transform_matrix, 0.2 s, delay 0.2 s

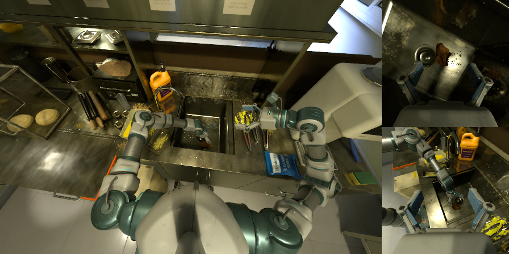R 412 -151 1232, 30 83 -47, 94 -34 -1, 96. L 523 -57 806, 18 -38 -90, -91 -42 -1, 94. Base. Camera 73 6 1668, 51 7 -86, 13 -99 0
right matrix: 0.168 0.939 0.301 0.412 0.439 -0.344 0.830 -0.151 0.883 -0.007 -0.470 1.232; gripper: 0.096
left matrix: 0.376 -0.908 0.182 0.523 -0.823 -0.418 -0.385 -0.057 0.426 -0.005 -0.905 0.806; gripper: 0.094
base: 0.000 0.000 0.000

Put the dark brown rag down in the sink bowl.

right matrix: 0.168 0.939 0.301 0.412 0.440 -0.345 0.829 -0.151 0.882 -0.007 -0.471 1.232
left matrix: 0.306 -0.926 0.220 0.506 -0.750 -0.377 -0.543 -0.043 0.586 0.001 -0.810 0.907
